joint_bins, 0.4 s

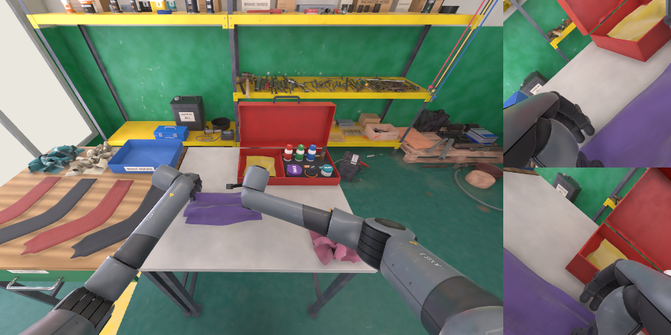R joints 50 23 -67 78 20 -65 71, 652 4 851, 1 -1 -100, 100 2 1, 34, tips 17 22 124, 26 72 125, 6 72 124, -13 41 67. L joints 20 26 -20 89 19 -64 20, 647 237 852, 0 1 -100, -99 10 0, 34, tips 17 -22 124, 26 -72 125, 6 -72 125, -13 -40 66. Torso joints 700. Base. Head 0 42. Camera 134 0 1461, 74 0 -67, 0 -100 0

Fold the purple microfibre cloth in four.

130 139 133 146 139 128 109 89 128 128 128 128 128 128 128 128 128 128 128 128 129 136 132 141 147 119 111 90 128 128 128 128 128 128 128 128 128 128 128 128 128 128 128 128 128 128
